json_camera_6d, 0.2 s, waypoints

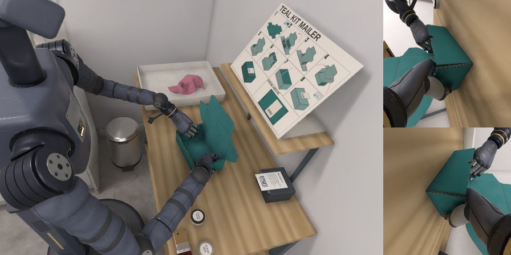R 93 181 1066, 60 34 72, -37 -68 63, 3, tips 9 36 122, 17 54 122, 5 55 125, -12 55 121, -28 55 109. L 3 22 1181, 58 31 75, -41 -69 60, 15, tips 15 -35 122, 20 -66 124, 4 -63 124, -13 -64 122, -27 -66 109. Base. Camera 920, 9 -68 -73
{"right": {"position": [0.093, 0.181, 1.066], "rotation": [-0.710, 0.646, 0.280, -0.370, -0.681, 0.632], "gripper": 0.003, "thumb": [0.009, 0.036, 0.122], "index": [0.017, 0.054, 0.122], "middle": [0.005, 0.055, 0.125], "ring": [-0.012, 0.055, 0.121], "little": [-0.028, 0.055, 0.109]}, "left": {"position": [0.003, 0.022, 1.181], "rotation": [-0.704, 0.655, 0.273, -0.411, -0.690, 0.596], "gripper": 0.015, "thumb": [0.015, -0.035, 0.122], "index": [0.020, -0.066, 0.124], "middle": [0.004, -0.063, 0.124], "ring": [-0.013, -0.064, 0.122], "little": [-0.027, -0.066, 0.109]}, "base": [0.000, 0.000, 0.000]}

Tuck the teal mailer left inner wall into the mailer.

{"right": {"position": [0.092, 0.194, 1.076], "rotation": [-0.706, 0.651, 0.278, -0.372, -0.676, 0.637], "gripper": 0.000, "thumb": [0.020, 0.075, 0.100], "index": [0.020, 0.039, 0.115], "middle": [0.005, 0.043, 0.119], "ring": [-0.012, 0.051, 0.119], "little": [-0.028, 0.053, 0.109]}, "left": {"position": [0.004, 0.022, 1.183], "rotation": [-0.691, 0.679, 0.248, -0.414, -0.653, 0.634], "gripper": 0.000, "thumb": [0.018, -0.059, 0.112], "index": [0.020, -0.051, 0.120], "middle": [0.004, -0.051, 0.120], "ring": [-0.013, -0.061, 0.122], "little": [-0.027, -0.063, 0.109]}, "base": [0.000, 0.000, 0.000]}
